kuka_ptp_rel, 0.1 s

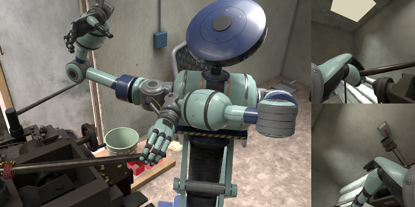R joints 83 106 6 123 -72 92 -64, 232 -387 1439, 79 56 -25, 57 -82 -4, 96, tips 15 -12 123, 21 106 124, 4 106 125, -13 107 122. L joints 116 -9 -91 116 34 -109 139, 434 -195 1176, 66 -42 -63, -75 -29 -59, 11, tips 13 -45 123, 20 -74 126, 4 -68 124, -13 -64 120. Torso joints 370. Camera 1049 -58 1743, -84 -14 -53, -16 99 -1

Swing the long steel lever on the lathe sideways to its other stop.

R: PTP_REL {A1 -0.17, A2 -0.05, A3 -0.06, A4 0.04, A5 -0.13, A6 -0.12, A7 0.03}
L: PTP_REL {A1 -0.13, A2 0.41, A3 -0.16, A4 0.00, A5 -0.18, A6 0.39, A7 -0.15}
L: GRIP(0.0)
L: SET_thumb({thumb_x 0.0, thumb_y 6.1, thumb_z 2.0})
L: SET_index({index_x 1.0, index_y -5.2, index_z 1.1})
L: SET_middle({middle_x 0.0, middle_y -2.1, middle_z 0.0})
